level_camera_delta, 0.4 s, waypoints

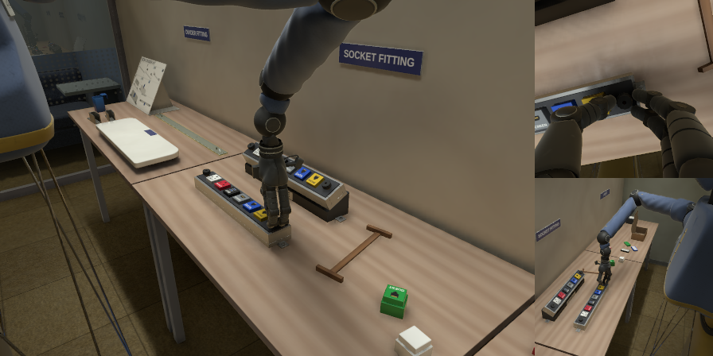R -5 543 901, 0 100 0, 29 0 -96, 25, tips 0 -24 177, 15 23 178, -15 23 178. Base. Camera 1396, -2 43 90, 100 4 0

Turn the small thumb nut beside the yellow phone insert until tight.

R500500500500501500490t500504500i500494500m500496501 B500500500
